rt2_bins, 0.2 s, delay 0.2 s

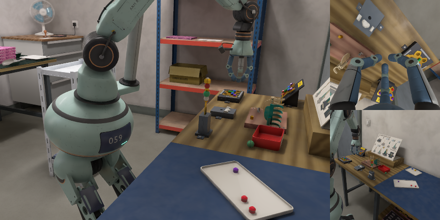R 285 429 932, -1 1 -100, -48 88 1, 18, tips 0 -17 147, 15 9 147, -15 8 147. Base. Camera 773 -633 1172, -60 73 -32, 77 64 2

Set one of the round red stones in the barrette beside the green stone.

0 147 94 129 128 127 125 222 128 128 128 128 128 128 128 128 128 128 128 128
